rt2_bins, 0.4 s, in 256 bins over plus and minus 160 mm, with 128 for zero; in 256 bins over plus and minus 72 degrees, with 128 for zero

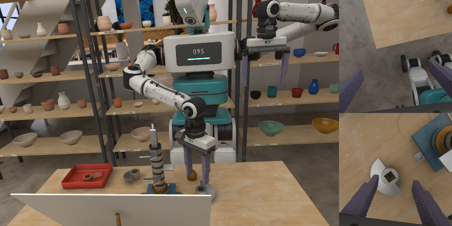R 527 -12 85, -1 0 -100, -65 -76 1, 66. L 300 249 358, 0 0 -100, 0 -100 0, 128. Base. Camera 1204 22 587, -92 -16 -35, -14 99 -8

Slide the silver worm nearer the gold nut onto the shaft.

0 132 135 118 128 128 127 124 128 128 128 128 128 128 0 128 128 128
